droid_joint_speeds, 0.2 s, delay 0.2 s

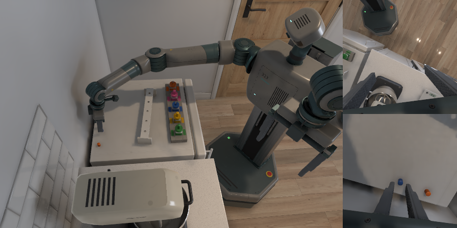R joints 84 39 -80 47 -102 84 -147, 796 -485 890, 12 -5 -99, 42 91 1, 29. L joints 146 32 -114 80 -46 108 -135, 538 234 1351, 0 0 -100, 0 100 0, 128. Torso joints 664. Base. Camera 993 278 1940, -41 -45 -79, -77 64 3

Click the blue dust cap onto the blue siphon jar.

[-0.07, 0.00, 0.00, 0.01, -0.01, -0.07, 0.01, 0.77, 0.00, 0.00, 0.00, 0.00, 0.00, 0.00, 0.00, 0.00, 0.000, 0.000, 0.000, 0.00]
